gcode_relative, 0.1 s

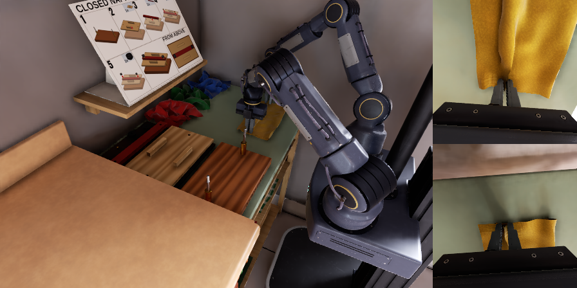R 473 -393 14, 0 0 -100, -100 0 0, 10. L 465 -126 15, 0 0 -100, -100 0 0, 6. Base. Camera 161 797 680, 35 -71 -61, -89 -45 1

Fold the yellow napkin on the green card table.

T1 G91 G1 X0.0 Y0.0 Z0.0 A0.0 B0.0 C0.0 S12.0
T2 G91 G1 X0.0 Y0.0 Z0.0 A0.0 B0.0 C0.0 S17.0
